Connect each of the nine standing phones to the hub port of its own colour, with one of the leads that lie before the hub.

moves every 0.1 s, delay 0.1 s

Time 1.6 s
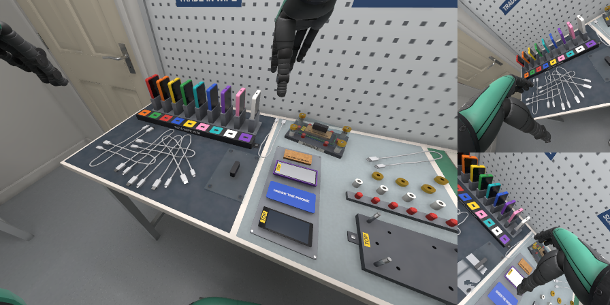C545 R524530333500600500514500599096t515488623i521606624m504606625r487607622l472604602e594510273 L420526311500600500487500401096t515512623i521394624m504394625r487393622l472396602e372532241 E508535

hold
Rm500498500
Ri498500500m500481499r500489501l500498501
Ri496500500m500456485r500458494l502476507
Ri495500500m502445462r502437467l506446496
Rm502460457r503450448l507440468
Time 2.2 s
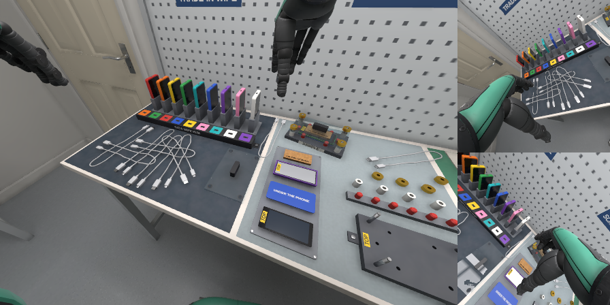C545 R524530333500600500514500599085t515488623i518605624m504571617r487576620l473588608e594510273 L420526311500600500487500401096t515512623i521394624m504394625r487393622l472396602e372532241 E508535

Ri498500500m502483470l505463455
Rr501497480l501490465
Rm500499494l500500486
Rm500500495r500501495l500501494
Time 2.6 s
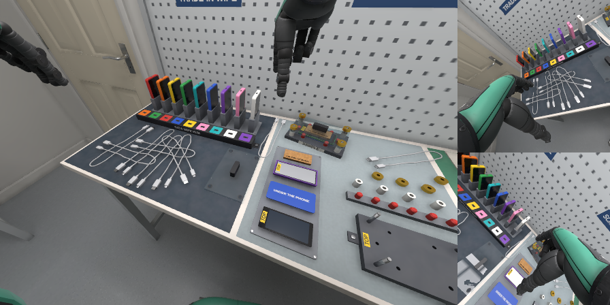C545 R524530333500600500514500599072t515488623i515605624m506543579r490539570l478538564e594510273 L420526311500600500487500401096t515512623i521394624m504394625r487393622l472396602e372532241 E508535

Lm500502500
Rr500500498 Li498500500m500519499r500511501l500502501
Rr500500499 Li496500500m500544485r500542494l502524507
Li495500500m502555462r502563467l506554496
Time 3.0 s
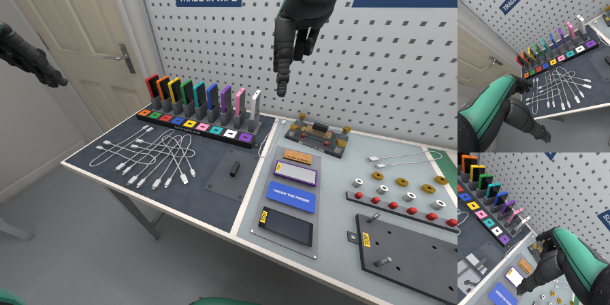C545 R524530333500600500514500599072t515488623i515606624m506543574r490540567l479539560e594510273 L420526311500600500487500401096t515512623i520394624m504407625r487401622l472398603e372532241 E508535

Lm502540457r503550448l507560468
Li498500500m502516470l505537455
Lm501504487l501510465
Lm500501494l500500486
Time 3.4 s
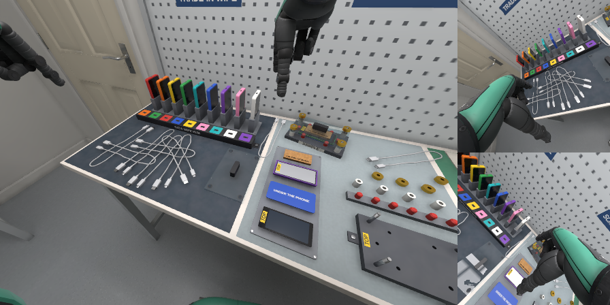C545 R524530333500600500514500599072t515488623i515606624m506543574r490540566l479539560e594510273 L420526311500600500487500401071t515512623i516395624m506456580r490461572l479462570e372532241 E508535

Lm500500496r500499495l500499494
R500496499 L500496499m500500497
R500488498e499491499 L500488498r500500498e500492501
R500478498501500500500e498485498 L500479498501500500500r500500499e500484501
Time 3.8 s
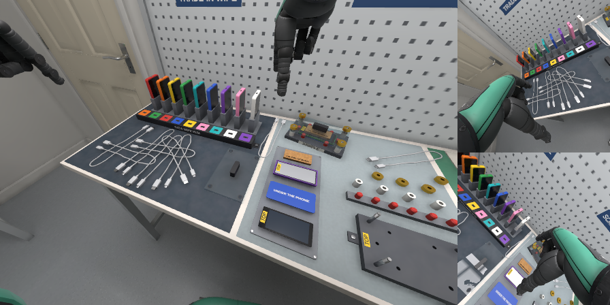C545 R524530333500600500514500599072t515488623i515606624m506543574r490540566l479539560e594510273 L420525311500600500487500401072t515512623i515394624m506456575r490460567l479461560e372532241 E508535

R499474498e497481496 L499474498e500478500
R500480498e497483497 L499480498e499480498
R500483500e498484497 L500483499e499481498
R500484501e498484497 L500484501e499481498
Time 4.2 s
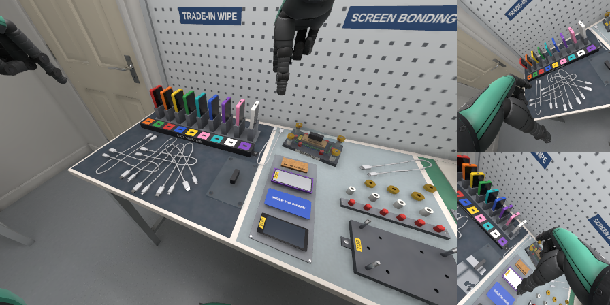C543 R525528336500600501514499599072t515488623i515606624m506543574r490540566l479539560e593511275 L421525313500600500487500401072t515512623i515394624m506457574r490460566l479461560e372533245 E508535

R500485501e498483497 L500484501e500482498
R500486501e498485497 L500485501e499482498
R500487501e498486498 L500486500e499482498
R500491501499500500500e499487498 L500490501e499484497
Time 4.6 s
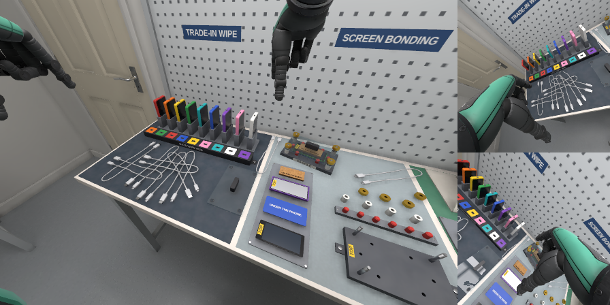C542 R525530339500600500514500599072t515488623i515606624m506543574r490540566l479539560e593512277 L421526317500600500487500401072t515512623i515394624m506457574r490460566l479461560e373533247 E508535

Re501491499 L500496501500500500500e499492498
hold
Le501502503
Le501503505
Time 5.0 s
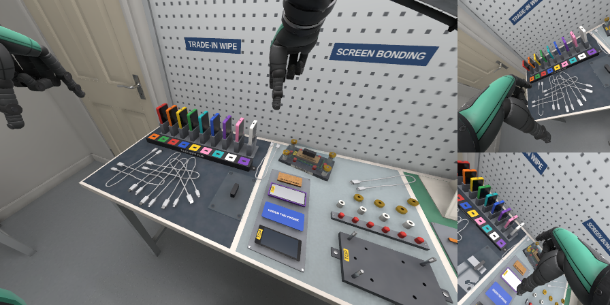C541 R525534341500600500514500599072t515488623i515606624m506543574r490540566l479539560e593514278 L422529319500600500487500401072t515512623i515394624m506457574r490460566l479461560e373534248 E508535

hold
L500499500 E495505
E482519
E469533
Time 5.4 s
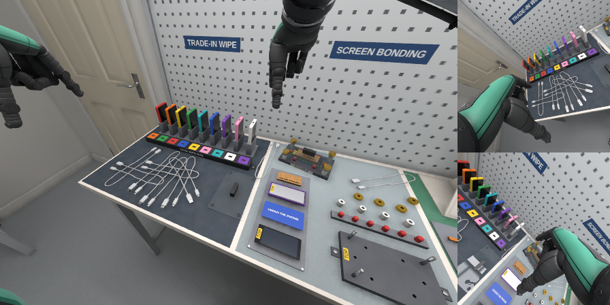C541 R525533341500600500513500599072t515488623i515606624m506543574r490540566l479539560e592514278 L421529318501600500487500401072t515512623i515394624m506457574r490460566l479461560e373535247 E507536

E467535
hold
hold
hold
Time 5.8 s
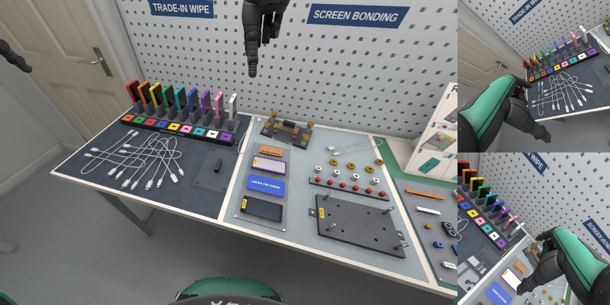C548 R511531345500600500502500600072t515488623i515606624m506543574r490540566l479539560e586511290 L411526310501600500499500400072t515512623i515394624m506457574r490460566l479461560e371532234 E500543

hold
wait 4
L500500500499499500500
L500501500
L500502501500499499500
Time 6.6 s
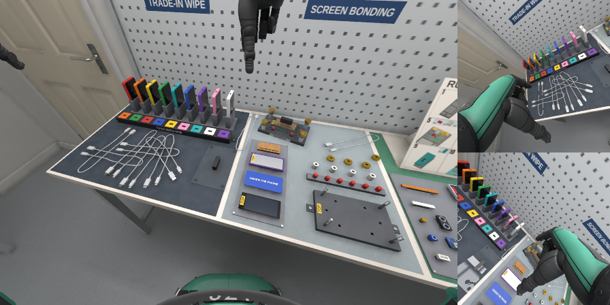C549 R510530345500600500501500600072t515488623i515606624m506543574r490540566l479539560e585511291 L410526310500600500500500400072t515512623i515394624m506457574r490460566l479461560e371532233 E500543

L500503502500498497500
R500500500 L501504503500498497500
L501505504499498497500
Re501500500 L502506505499497496500e500506504
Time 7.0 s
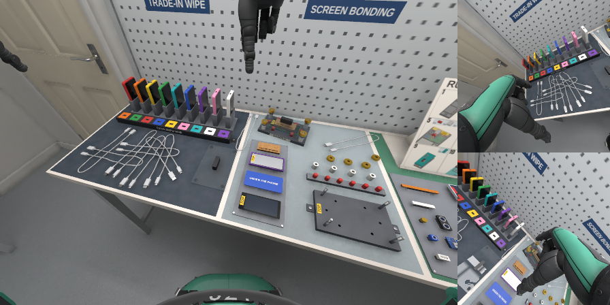C549 R510530345500600500501500600072t515488623i515606624m506543574r490540566l479539560e585511291 L410528310503600499502499400072t515512623i515394624m506457574r490460566l479461560e371532233 E500543

L503507505499497495500e500509504
L504508506500497495500e501508505
R500499500 L505510507499497495500e501507505
L506509508499497494500e501508506
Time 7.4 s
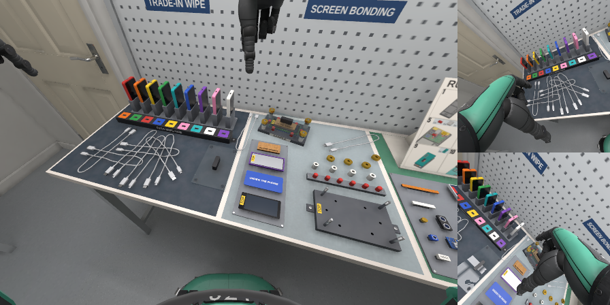C549 R510530345500600500501500600072t515488623i515606624m506543574r490540566l479539560e585511291 L412531312510600498506497400072t515512623i515394624m506457574r490460566l479461560e371535235 E500543

L508509509499497494500e501508507
L510511510498497494500e501509509
L513510511498497494500e502509513
L515510511498497494500e502506512
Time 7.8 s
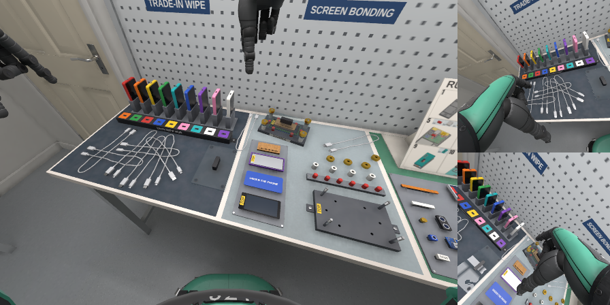C549 R510531345500600500501500600072t515488623i515606624m506543574r490540566l479539560e585511291 L415535316518598496510495401072t515512623i515394624m506457574r490460566l479461560e372538238 E500543

L518511512499498494500e503506513
L520510512499498495500e503505514
L522510512498499495500e504504517
L523509512498499496500e505501519
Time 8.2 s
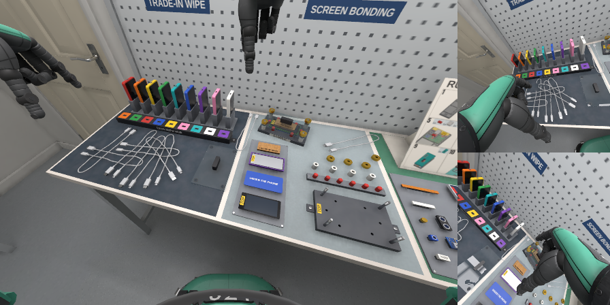C549 R510530345500600500501500600072t515488623i515606624m506543574r490540566l479539560e585511291 L423539321526597495512491401072t515512623i515394624m506457574r490460566l479461560e373540243 E500543

L525509512498499497500e505499519
L526509511498499498500e504496517
L527508510e505493517
L526508509499499500500e506491518
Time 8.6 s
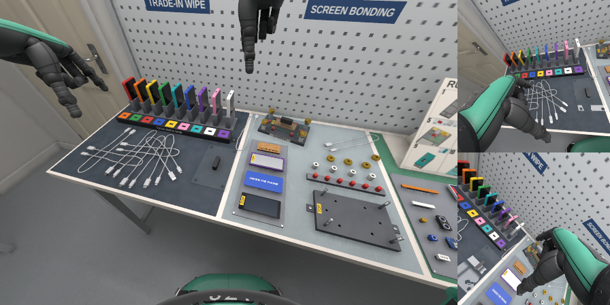C549 R510530345500600500501500600072t515488623i515606624m506543574r490540566l479539560e585511291 L433543326529595492513488402072t515512623i515394624m506457574r490460566l479461560e375540251 E500543

L526508508499499501500e505489516
L524508508499498502500e506488517
L522508507499498503500e506484515
L519508506499498504500e506484514
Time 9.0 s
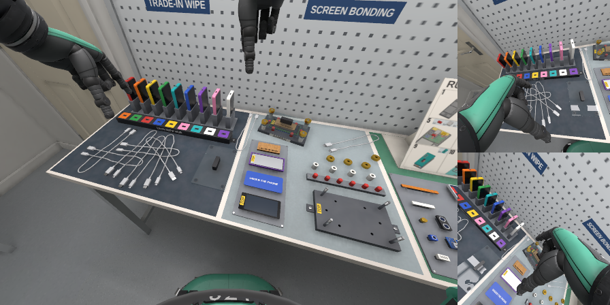C549 R510530345500600500501500600072t515488623i515606624m506543574r490540566l479539560e585511291 L444546329528596491515486402072t515512623i515394624m506457574r490460566l479461560e377536258 E500543

L516507506500498504500e506483512
L513508505500497505500e506483511
L509507505500496505500e505481508
L506506505501496506500e505478506
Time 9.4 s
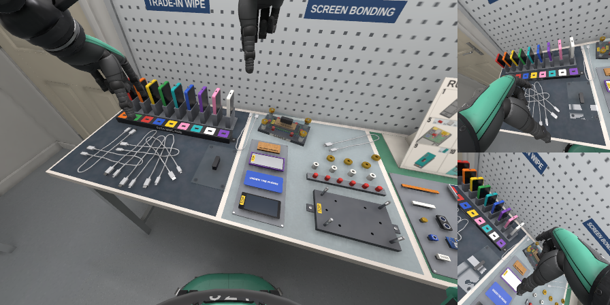C549 R510530345500600500501500600072t515488623i515606624m506543574r490540566l479539560e585511291 L450549332522597491519486403072t515512623i515394624m506457574r490460566l479461560e380529263 E500543

Re501498499 L503506505501495506500e505478504
L500506504501495506500e505478502
L497506504501495506500e504482501
L494504505502495506500e503483499
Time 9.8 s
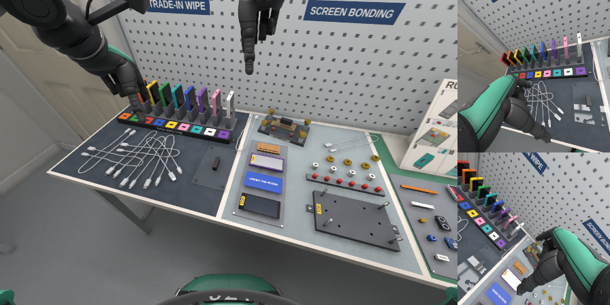C549 R510531345500600500501500600072t515488623i515606624m506543574r490540566l479539560e585511291 L452553334514599493526489404072t515512623i515394624m506457574r490460566l479461560e382521265 E500543

L492503505502495506500e504483499
L492502504502495505500e503485498
L492502503502495505500e503486498
L491501503502495504500e503487497
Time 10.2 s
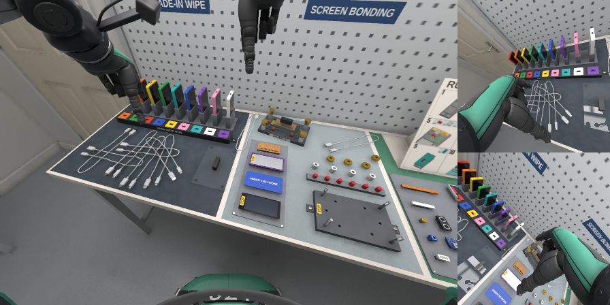C549 R510531345500600500501500600072t515488623i515606624m506543574r490540566l479539560e585511291 L448554336507600496534494406072t515512623i515394624m506457574r490460566l479461560e383514265 E500543

L492500503502496504500e503487497
L492500502501496503500e502490497
L494500501501497502500e501494498
L495500501501498501500e501496498
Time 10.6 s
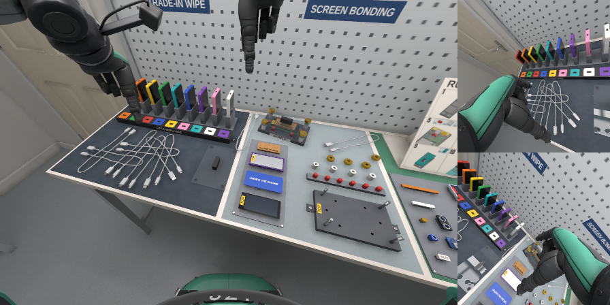C549 R510530345500600500501500600072t515488623i515606624m506543574r490540566l479539560e585510291 L445554337502600499540499408072t515512623i515394624m506457574r490460566l479461560e384509263 E500543

L497500500500499501500
hold
L500499500
hold
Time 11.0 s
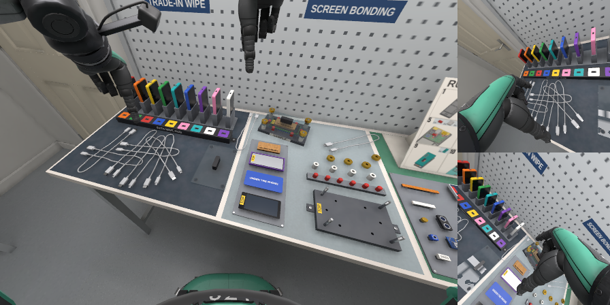C549 R510530345500600500501500600072t515488623i515606624m506543574r490540566l479539560e585510291 L443554338500600500542500409072t515512623i515394624m506457574r490460566l479461560e384508263 E500543

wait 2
R499501499500500501500
R497502498498499502500
R494504496496498504500
R491506494495497507500e503501499
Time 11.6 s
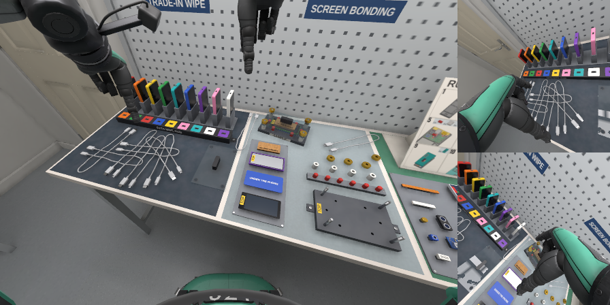C549 R510531345498600498500502600072t515488623i515606624m506543574r490540566l479539560e585511291 L443554338500600500542500409072t515512623i515394624m506457574r490460566l479461560e384508263 E500543

R487508491493496509500e503501499
R485508488491496511500e504503499
R482509485489496514500e504506500
R479507482487496516500e505505499
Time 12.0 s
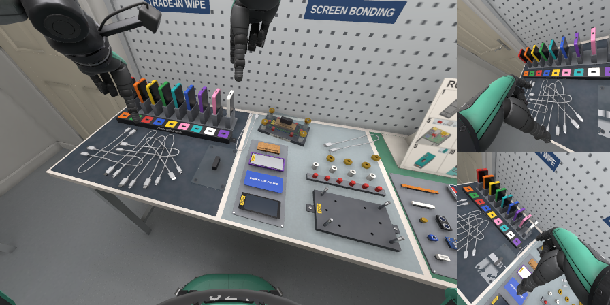C549 R503534340485598487494512599072t515488623i515606624m506543574r490540566l479539560e586512291 L443554338500600499542499409072t515512623i515394624m506457574r490460566l479461560e384508263 E500543

R477504480485495518500e506504498
R475502477483496521500e508508498
R474496476481497524500e508509498
R474490475478499526500e508509499
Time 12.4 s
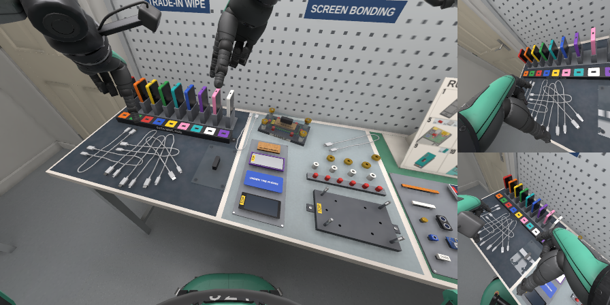C549 R493535331461586466483530594072t515488623i515606624m506543574r490540566l479539560e589514290 L443554338500600500541500409072t515512623i515394624m506457574r490460566l479461560e384508263 E500543

R474484476476500527500e509509498
R476477478474502529500e509508497
R479470482472504531500e511511496
R483462489469507532500e510510496
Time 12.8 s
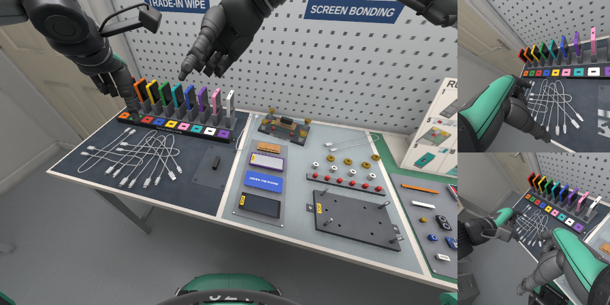C549 R481527321434550444468549581072t515488623i515606624m506543574r490540566l479539560e592518289 L443554338500600499541499409072t515512623i515394624m506457574r490460566l479461560e384508263 E500543

R488458497466509532500e510512496
R494454507464511532500e511512495
R502453518462513532500e512512494
R510455530460515532500e511511494
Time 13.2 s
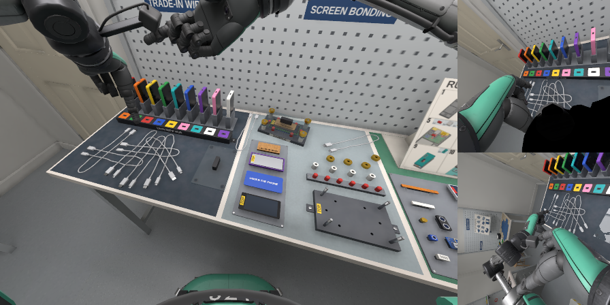C549 R476507321417488446452564559072t515488623i515606624m506543574r490540566l479539560e596522288 L443554338500600500542499409072t515512623i515394624m506457574r490460566l479461560e384508263 E500543

R518461542457517531500e512513493
R526471552455519529500e510513494
R533483560454520528500e512512492
R537494564454522526500e511510492
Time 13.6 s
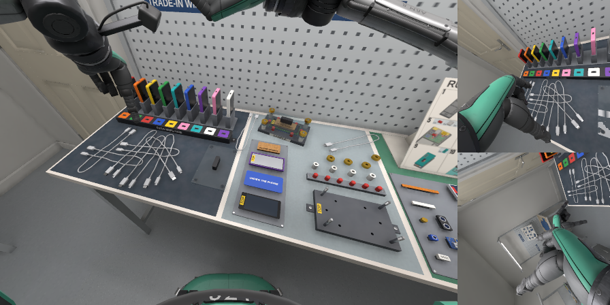C549 R485491341426433491435568533072t515488623i515606624m506543574r490540566l479539560e600526285 L443554338500600500542500409072t515512623i515394624m506457574r490460566l479461560e384508263 E500543

R538505563456523523500e508509494
R534511556460524518500
R526515546465524511500e499502501
R517517532470523503500e495498504
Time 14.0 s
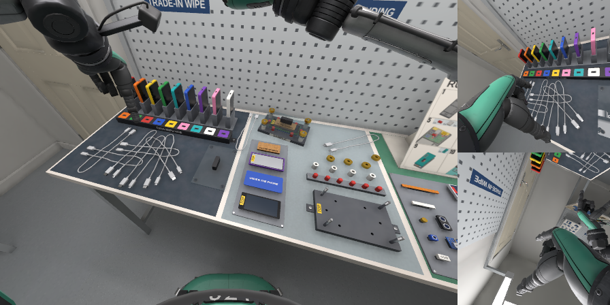C549 R501493367456428553423561519072t515488623i515606624m506543574r490540566l479539560e603529283 L443554338500600500542500409072t515512623i515394624m506457574r490460566l479461560e384508263 E500543

R509523520471519497500e492496506
R507532513468516494500e492494506
R509544509461513496500e492494506
R514555507454512501500e494492504
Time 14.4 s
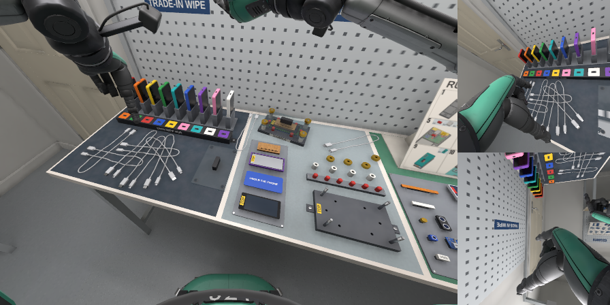C549 R506506377472460587429570510072t515488623i515606624m506543574r490540566l479539560e601528285 L443554338500600500542499409072t515512623i515394624m506457574r490460566l479461560e384508263 E500543

R519557504450514508500e495492503
R522557499448517513500e496492502
R522552493449519515500e496493502
R521544487452520515500e497492501
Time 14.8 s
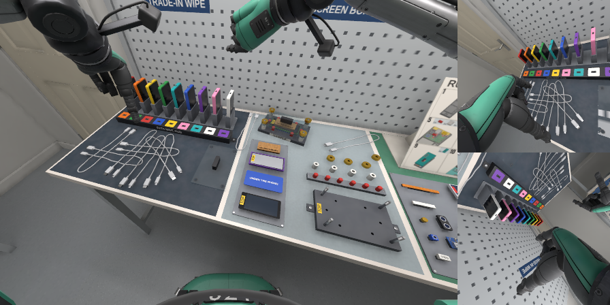C549 R515531377493524597419555480072t515488623i515606624m506543574r490540566l479539560e599525286 L443554338500600500541500409072t515512623i515394624m506457574r490460566l479461560e384508263 E500543

R517536482455520514500e497493501
R514528478458519513500e497493501
R510520476461518511500e496491501
R508512476465516509500e497491500
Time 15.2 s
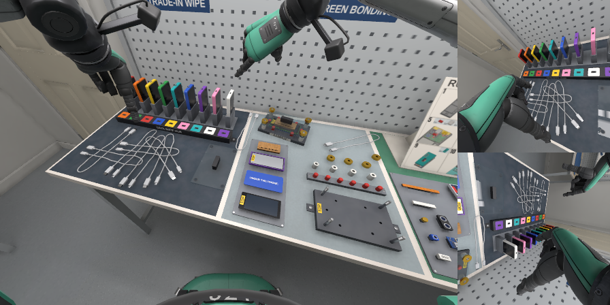C549 R522547368505576565405524480072t515488623i515606624m506543574r490540566l479539560e598522286 L443554338500600500542500409072t515512623i515394624m506457574r490460566l479461560e384508263 E500543

R506508476468514508500e497493501
R505504478472512507500e498496501
R504500482476510506500e499498500
R503497484479508504500e498497501
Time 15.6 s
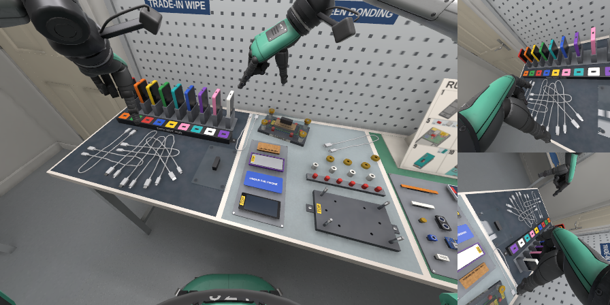C549 R524551357504596527400507493072t515488623i515606624m506543574r490540566l479539560e597520287 L443555338500600499542499409072t515512623i515394624m506457574r490460566l479461560e384508263 E500543

R502497486483507503500e498497501
R502496489487505503500e499498501
R501495492490504502500
R501498495493502501500
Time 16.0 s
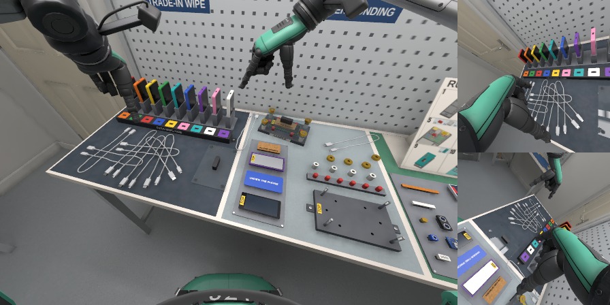C549 R525549351500600504400500501072t515488623i515606624m506543574r490540566l479539560e596518287 L443554338500600500541500409072t515512623i515394624m506457574r490460566l479461560e384508263 E500543

hold
hold
hold
B502503497
B508511490
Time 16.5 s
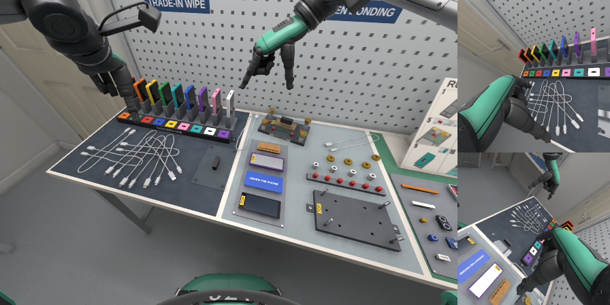C549 R525549350500600500400500502072t515488623i515606624m506543574r490540566l479539560e596518287 L443554338500600500542499409072t515512623i515394624m506457574r490460566l479461560e384508263 E500543

R500500500 B517522479
L496502503500500500500 B525533469
B532541462
B537547457
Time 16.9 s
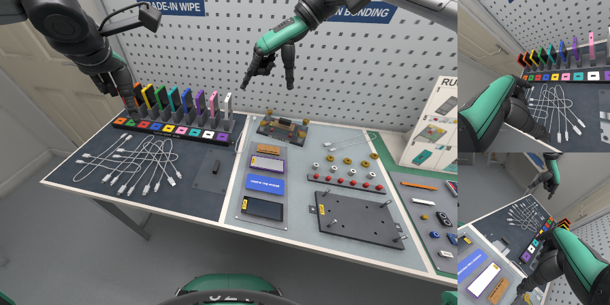C549 R525549350500600501400500502072t515488623i515606624m506543574r490540566l479539560e595518288 L443554338500600500541500409072t515512623i515394624m506457574r490460566l479461560e383508264 E500543

B539549453
B538549453
B536545456
B532540462
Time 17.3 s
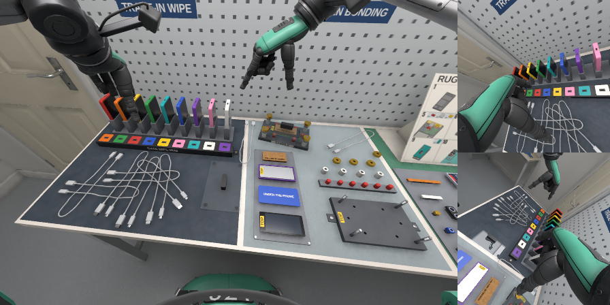C549 R525549350500600500400500502072t515488623i515606624m506543574r490540566l479539560e596518287 L443554338500600500542500409072t515512623i515394624m506457574r490460566l479461560e385508263 E500543

L502499499 B525532469
B517522479
B508511490
hold
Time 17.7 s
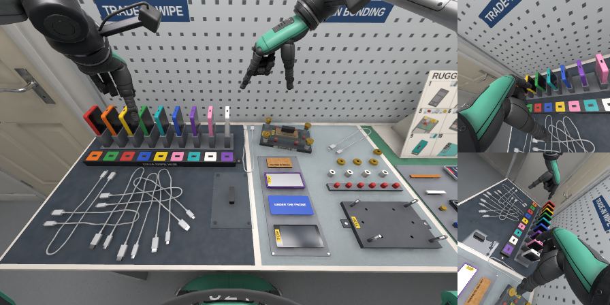C549 R525549350501600500400501502072t515488623i515606624m506543574r490540566l479539560e597518286 L443555338500600499542499409072t515512623i515394624m506457574r490460566l479461560e386508262 E500543

hold
hold
hold
hold
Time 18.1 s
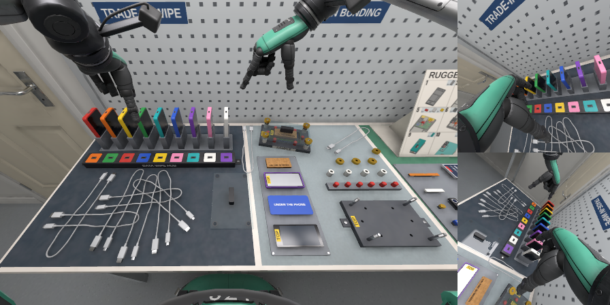C549 R525549350500600500400500502072t515488623i515606624m506543574r490540566l479539560e595518288 L443554338500600500541500409072t515512623i515394624m506457574r490460566l479461560e384508264 E500543

hold
hold
hold
hold
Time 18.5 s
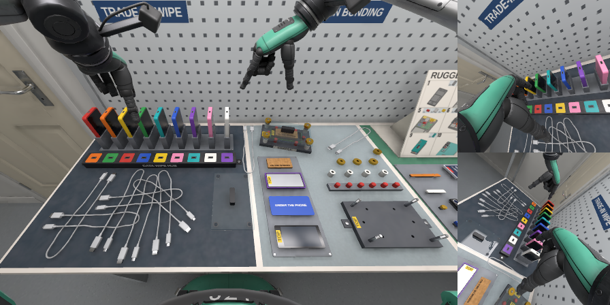C549 R525549350500600500400500502072t515488623i515606624m506543574r490540566l479539560e596518287 L443554338500600500542500409072t515512623i515394624m506457574r490460566l479461560e385508263 E500543

hold
R499511502t500504501i500496501
R499523503t500510501i500491501
R500538505t500511501i500489501
